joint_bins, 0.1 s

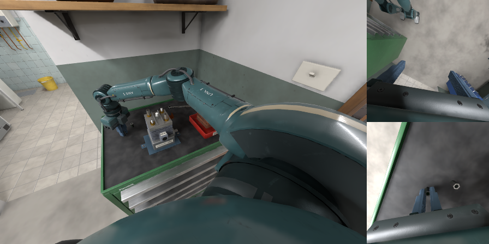R joints 89 21 -103 60 -84 78 16, 588 -152 22, 0 0 -100, 39 -92 0, 12. L joints 1 116 14 106 119 -96 21, 351 416 275, 0 0 -100, 0 100 0, 110. Torso joints 486. Base. Head -46 42. Camera 88 -60 461, 52 -53 -67, -72 -70 0

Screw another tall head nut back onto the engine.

132 131 129 134 129 132 123 0 128 128 128 128 128 128 128 255 128 128 128 128 128 128
